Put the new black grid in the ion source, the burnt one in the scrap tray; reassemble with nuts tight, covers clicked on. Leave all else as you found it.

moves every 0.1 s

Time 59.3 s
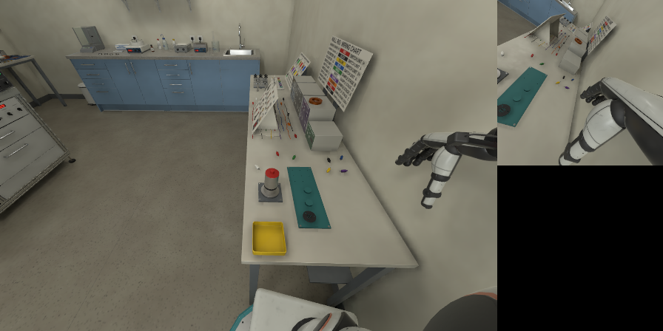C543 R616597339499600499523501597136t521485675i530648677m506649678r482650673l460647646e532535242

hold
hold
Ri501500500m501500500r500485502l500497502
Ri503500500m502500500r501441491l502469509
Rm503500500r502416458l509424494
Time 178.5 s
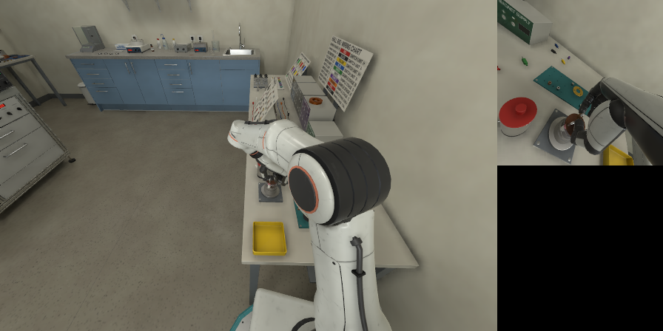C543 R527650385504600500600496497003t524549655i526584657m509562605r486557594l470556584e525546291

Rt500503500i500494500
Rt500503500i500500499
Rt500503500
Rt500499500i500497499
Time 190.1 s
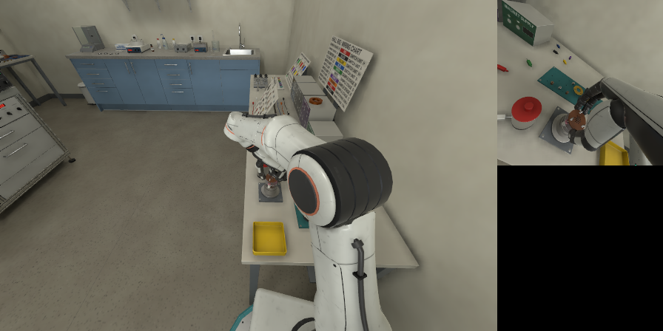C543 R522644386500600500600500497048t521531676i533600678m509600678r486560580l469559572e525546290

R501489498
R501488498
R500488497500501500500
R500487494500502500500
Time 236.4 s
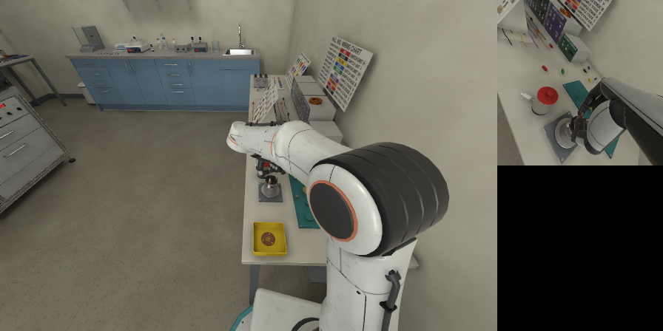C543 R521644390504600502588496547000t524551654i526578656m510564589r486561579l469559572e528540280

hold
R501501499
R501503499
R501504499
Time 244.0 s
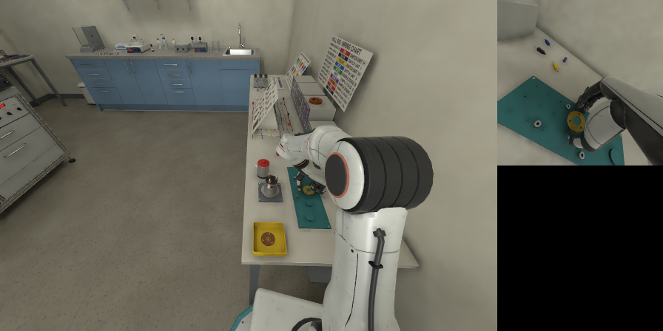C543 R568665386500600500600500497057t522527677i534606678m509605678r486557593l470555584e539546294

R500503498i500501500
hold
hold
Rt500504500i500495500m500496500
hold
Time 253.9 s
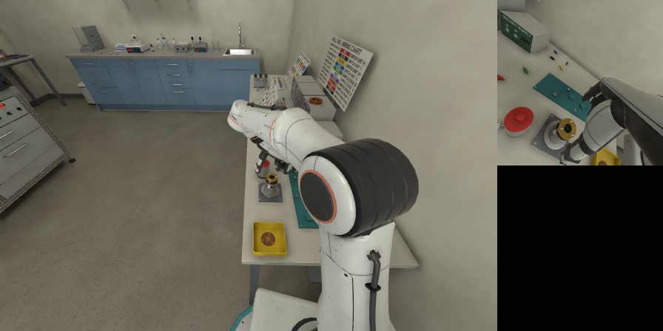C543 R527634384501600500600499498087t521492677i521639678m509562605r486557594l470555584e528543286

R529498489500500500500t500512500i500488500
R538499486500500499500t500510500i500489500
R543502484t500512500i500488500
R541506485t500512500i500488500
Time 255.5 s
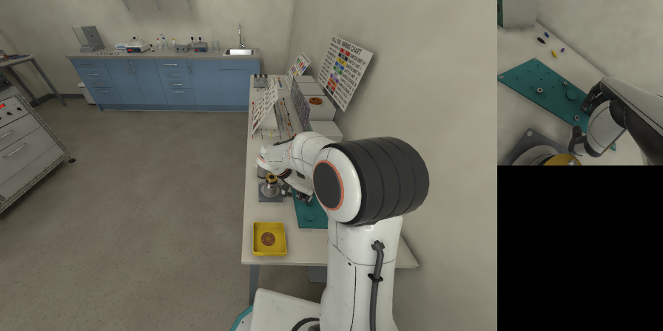C543 R552667376504600500600496497022t523534657i524593656m509562603r486557592l470556583e533544289

Rt501502498r500500502
Rt501502499
Rt501504499i500497499m500500498r500500498l501500498
Rt501503500i499500500m500499500r500500501l501500500
Rt500502500i500499500m500500499r500501500
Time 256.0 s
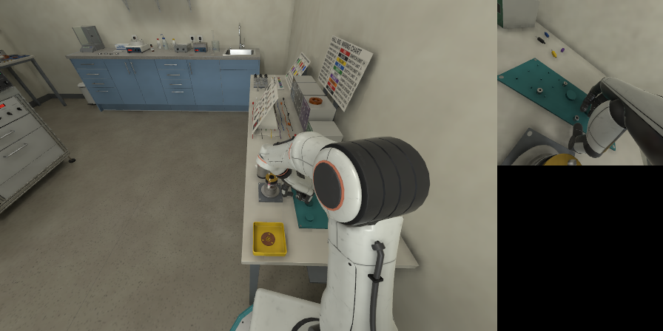C543 R552667376504600500600496497017t524538654i524592656m509562604r486557593l470555583e533544289

Rt500502500i500498500m500500497r500501497l500501498
Rt499500500i500499500m500501500r499500500l500500501
Rt500501500i500501500m500500502r500499501
R500501500t500502501i500497501
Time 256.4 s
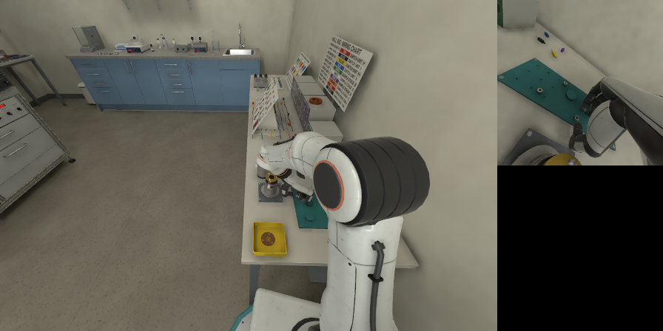C543 R552667376504600500600496497016t524539654i524592656m509562604r486557593l470555584e533544289

R501505501t500505500i500495500
R501509501
R501509500t500504500i501494500
R501507499i501495500
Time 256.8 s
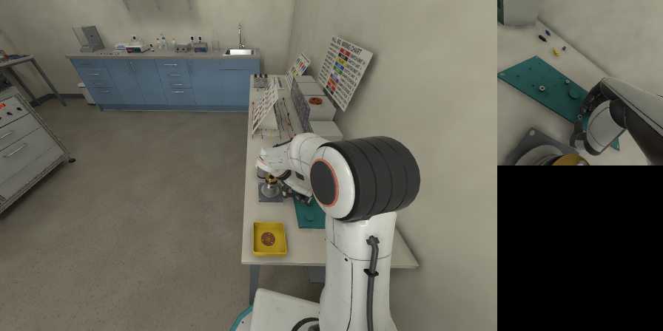C543 R552671376504600500600496497009t524544654i525587657m509561605r486557594l470555585e532545291

R501503499t500502500i500495500
Rt500503500i500495500
Rt500504500i500495500
R500500499t500504500i500495500
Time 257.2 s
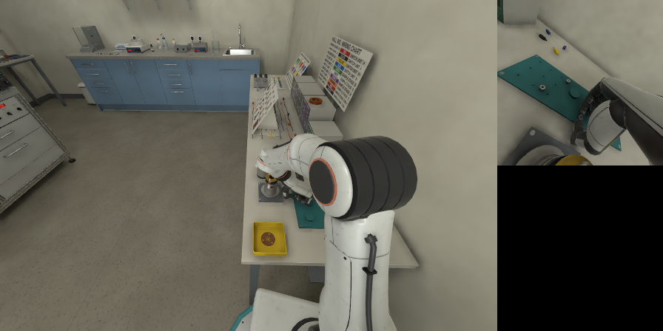C543 R552671377504600500600496497003t524548655i526581657m509561605r486557594l470555585e532545292

Rt500504500i500495500
Rt500500499i500499500
Rt501502498i501497498m500500498r500501498l500500498
Rt501505497i501495497m500499495r500500496l501500496
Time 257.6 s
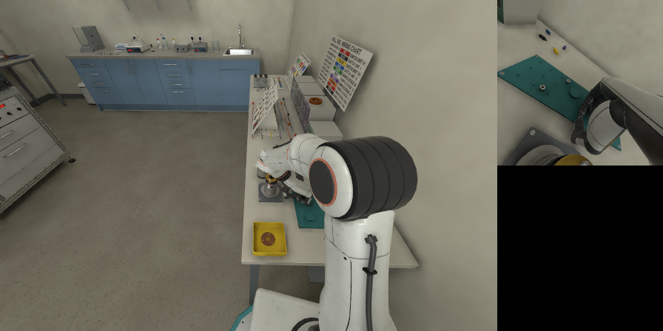C543 R552671377504600500600496497000t524549654i526579657m509561605r486557593l470555584e532545292

Rt501506498i501494497r500500496l501501496
Rt501507498i501494498m500500495r500500496l501501496
R501497499m500500495r500500496l501501496
R501491499r500500496
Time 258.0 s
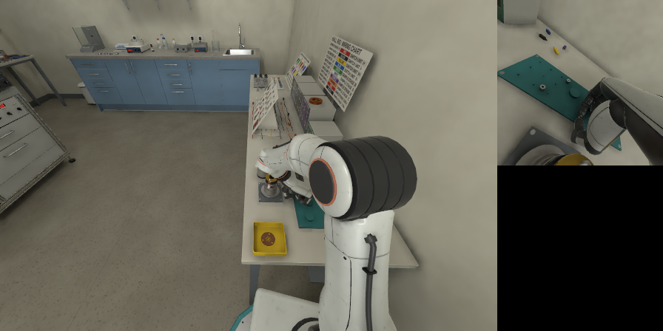C543 R552671376504600500600496497000t524550654i526578656m509561598r486557588l470556579e532545292

R500484499i501494497m500500496r500501496l501501497
R498475499500504500500m500500496r500501496l500501497
R496467500500508500500
R494457500500511500500m500501496r499501496l500501497
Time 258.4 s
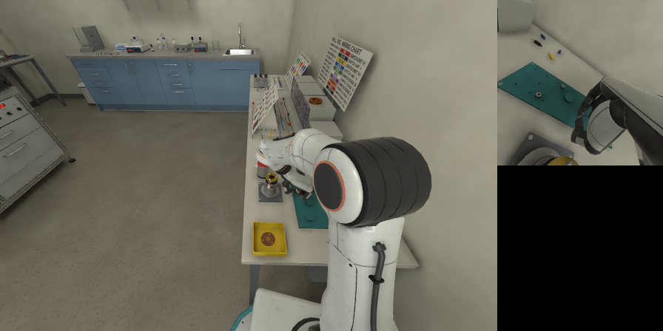C543 R551661377504600500600496491000t524550654i526578657m509561593r486558583l470558575e533543288

R491450500499513500500
R483452501499514500500
R474461502499514500500m500502498r500502498l500501499
R463476504499514500500
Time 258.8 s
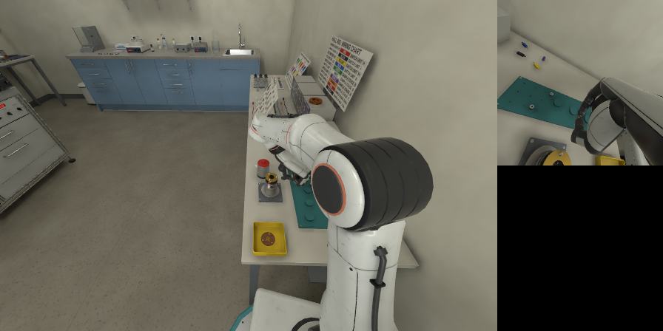C543 R543642377505600499596495471000t524550654i526578657m509563590r486559580l469559573e531543288

R453489505499515501500
R452499505499515501500
R457504504500513501500
R471509502500509501500
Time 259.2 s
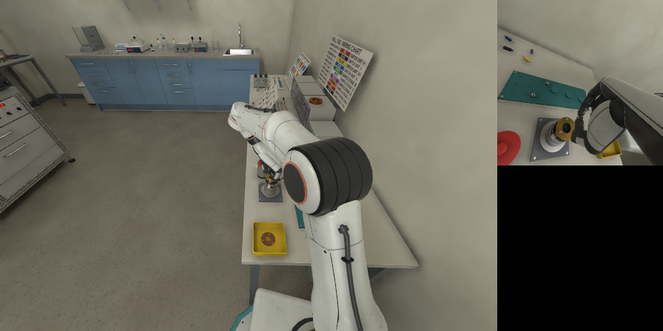C543 R524639380505600498587495451000t524550654i526578657m509564589r486560580l469559572e524551298

R484510500500505501500
R493506500
hold
R501499499
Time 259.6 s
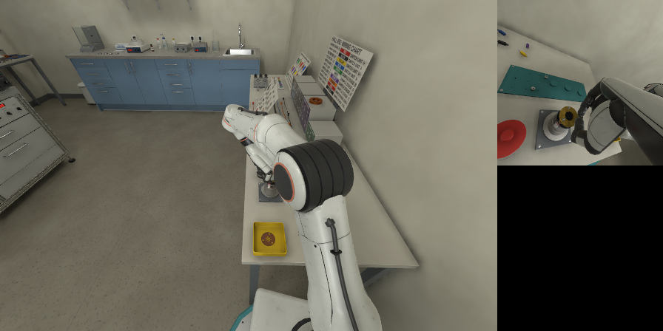C543 R519642380504600498585495447000t524550654i526578656m509564589r486560580l469559572e521553301

hold
hold
hold
R501500499
R502502499
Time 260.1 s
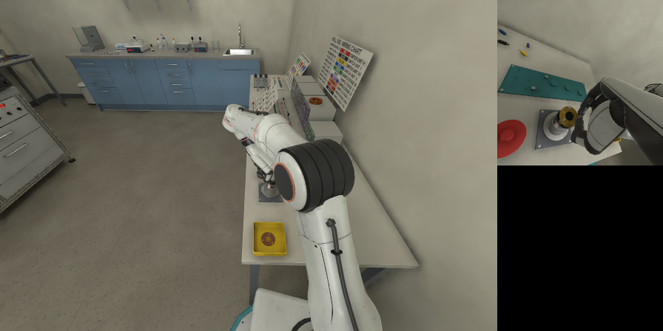C543 R519643380504600498585496448000t524550654i526578656m509564589r486560580l469559572e522553301

R503502499
R502501499
R501501498
hold
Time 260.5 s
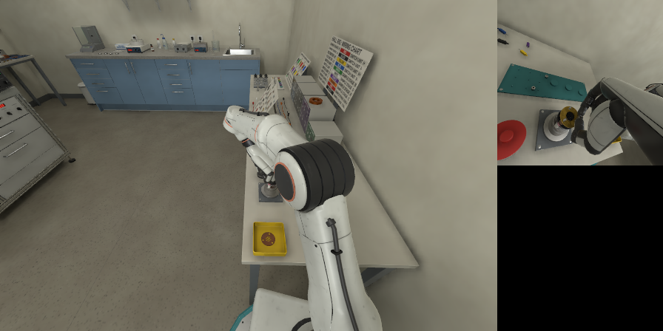C543 R520644380504600498585496448000t524550654i526578657m509564589r486560580l469559572e522553301

R501501499
hold
R501501499
R500501499
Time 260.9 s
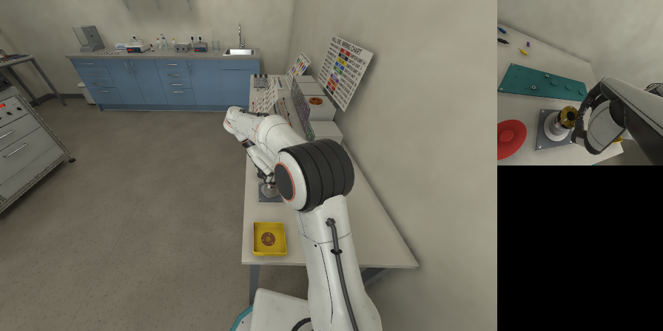C543 R520645380504600498585496448000t524550654i526578657m509564589r486560580l469559572e522553301

R500501499
R501500499
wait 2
Rt501504499i501496498r500501500
Rt500501500i500499500
Rt500499500i500501500r500499500
Rt500499500i500501500r500499500
Rt500498500i500502500
Rt500497500i499502500
Rt500496500i499504500
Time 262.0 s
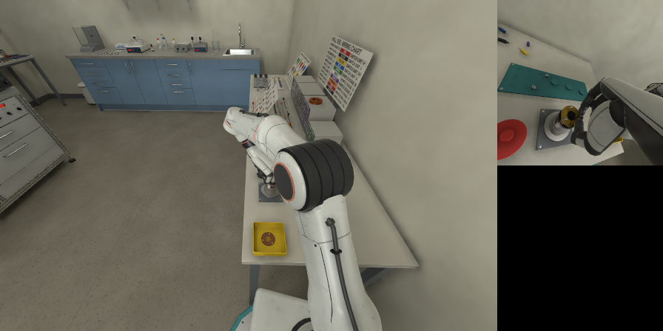C543 R520645380504600498585496448004t524547655i526581657m509564589r486559580l469559573e522553301

Rt500498500i499505500m500499502r500500502l500499502
Rt501501500m500499508r500497504l500499504
Rm500497511r500498508l500498504
R500499500t500502500m500498510l501498508
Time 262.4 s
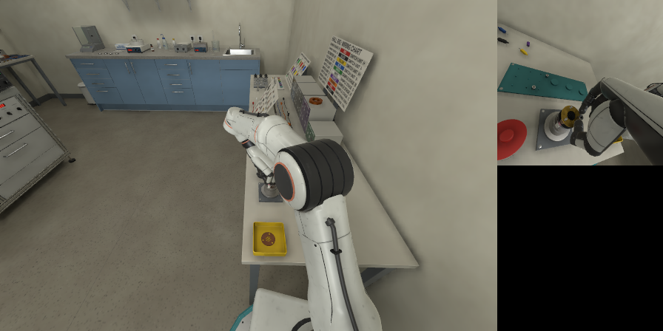C543 R520645380504600498585496448006t525546655i525586657m509562597r486557584l469558576e522553301

R497497505m500500503r500500504l501498506
R493495508m500500503r500500503l500500504
R493497501m500500503r500500503l500500503
R493499493m500500503
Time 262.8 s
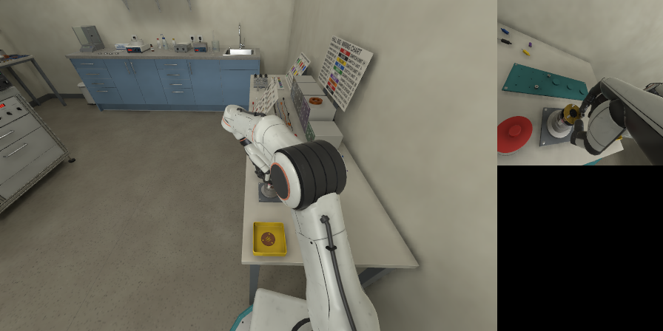C543 R518644382504600498585495447006t524547655i525589658m509561602r486557590l469556582e520555303

R490499491m499501503r499500503
R488499493i500495498r499500503l501499501
R489499494i501494497
R495499493i501493497r500500501
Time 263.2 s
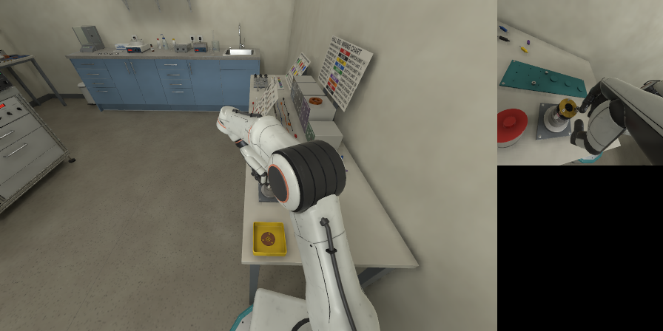C543 R513644380504600498585496447006t524547655i525588657m509561605r486557593l470555585e519554301

R513499487i501495498
R527499483i500499500
R521498493i499501501
R508498506
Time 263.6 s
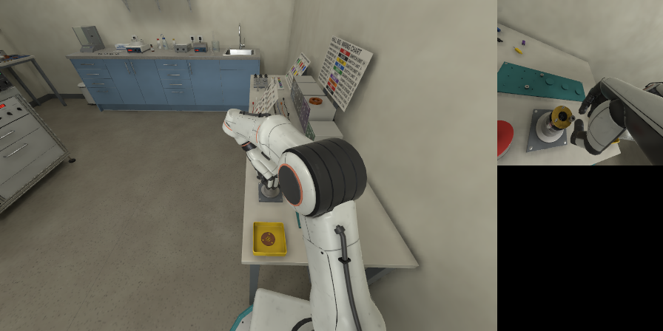C543 R520644376503600499585497448004t524548655i525585656m508562605r486557593l470555585e523550297

R504500512
R505500512t502499500
R508500512t505500500i501500500
R506499510
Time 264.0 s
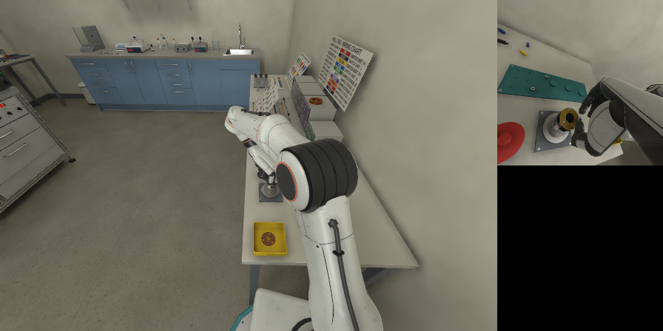C543 R522644380504600498585496448008t523545655i525586657m508562605r486557593l470555585e523553301

R496499507t504503499
R485500504
R485500497500500500500t499501500i499500500
R491499491
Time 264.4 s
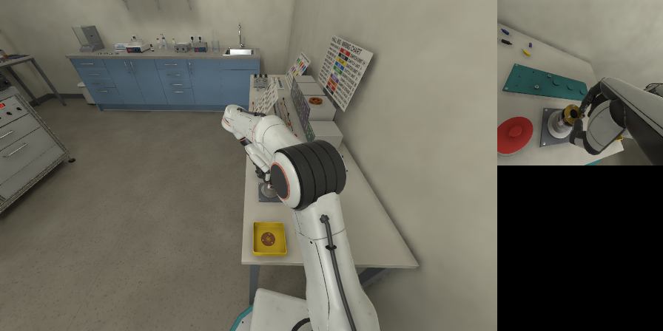C543 R518644383504600498585495448006t526547654i526588657m508562605r486557593l470555585e520555303

R490499490
R488499493i500496498
R489499495
R495499494i500494497
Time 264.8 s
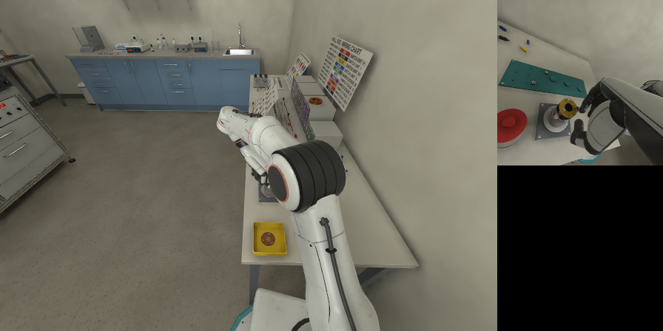C543 R513644380504600498585496447006t524548655i525588657m508562605r486557593l470555585e519555302

R513499487
R527499483i500499500
R521498493i500501501
R508499506
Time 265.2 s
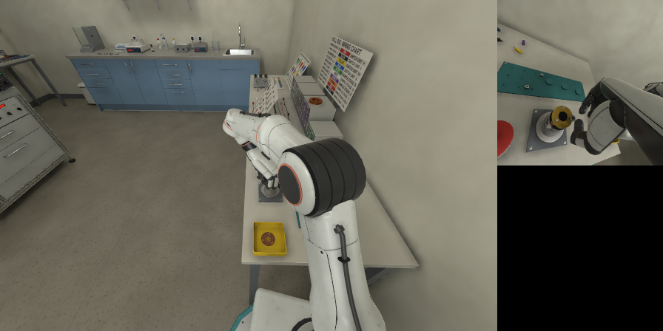C543 R520644376503600498585496448005t524548655i525586656m508562605r486557593l470555585e523550297

R503500512
R505499513
R508499512t505500501
R506500509
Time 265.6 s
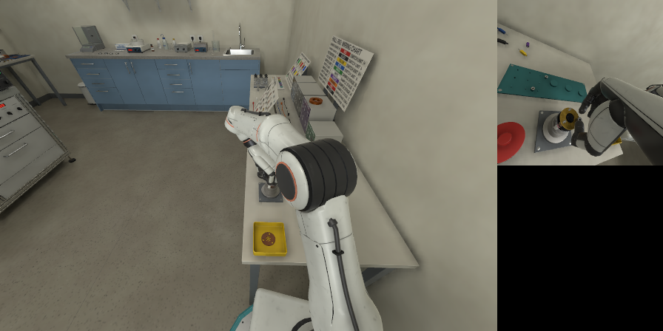C543 R521644380504600497585496448008t523545655i525586657m508562605r486557593l470555585e523553301

R496500507t504503499
R486500504
R485499498t499500499
R491499492
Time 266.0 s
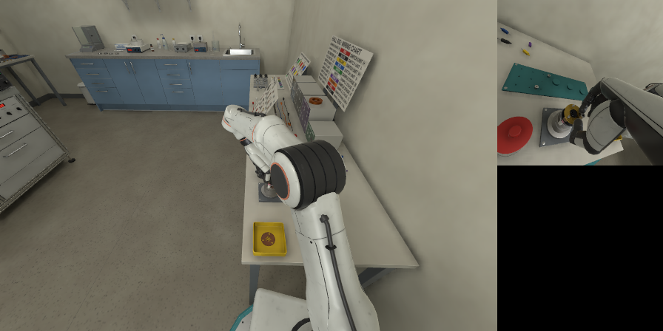C543 R518644382504600497585495447006t526548655i525589658m508562605r486557593l470555585e520555303

R490499491i500497499
R488499493
R488499494i500494497
R495499493i501493497
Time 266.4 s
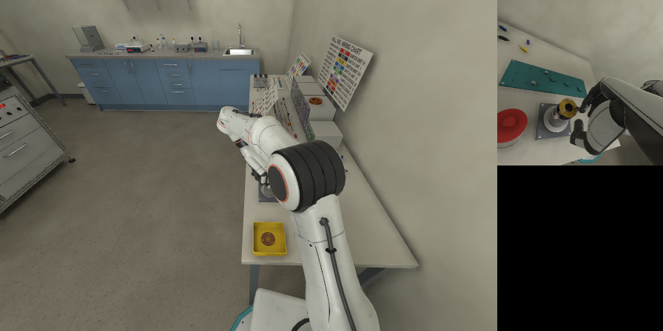C543 R513644380504600498585496447007t525547654i525588657m508562605r486557593l470555585e519555302

R513499487
R527499483i500499500
R521498493i500501501
R509498506
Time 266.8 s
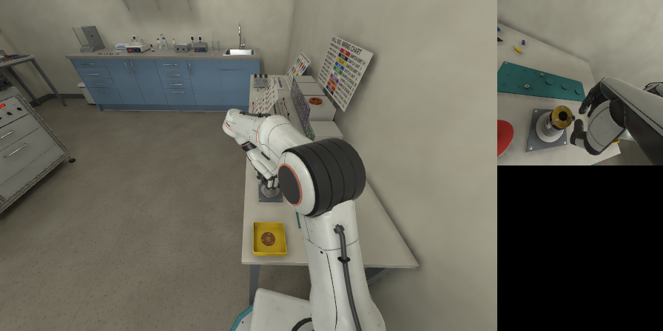C543 R520644376503600498585496448005t525547654i525585656m508562605r486557593l470555585e523550297

R503500512
R505500513
R508499512t504501501
R506499509
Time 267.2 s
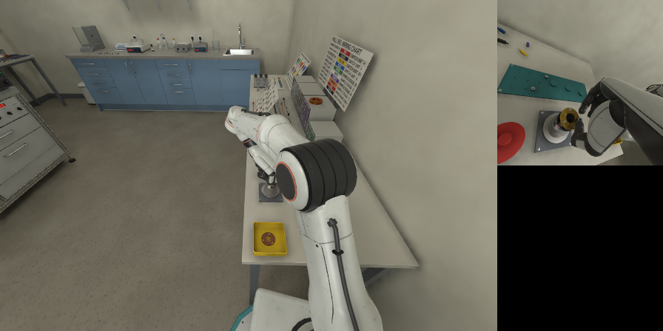C543 R522644380504600497585496448008t523545655i526586657m508562605r486557593l470555585e523553301

R495500507t503504500
R485500504
R485500497t500500499
R491499491
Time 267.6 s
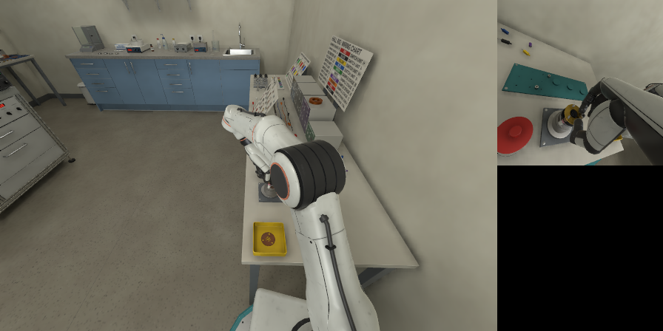C543 R518644382504600497585495447006t526548655i525588658m508562605r486557593l470555585e520555303

R490499491t499499500
R488499494i500496498
R488499495
R495499493i500494497
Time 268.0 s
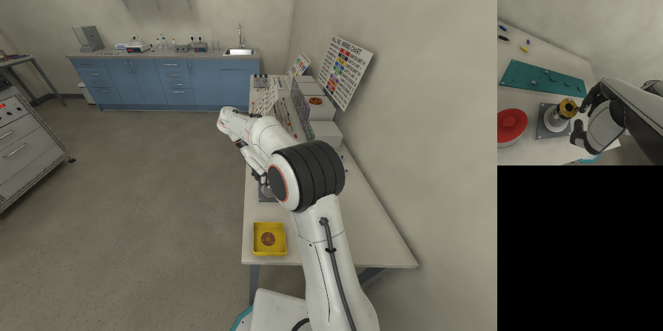C543 R513644380504600498585496447007t525547655i525588657m508562605r486557593l470555585e519555302

R513499486i500495498
R527499483i500499500
R521498494m500500501
R509498506i500501501
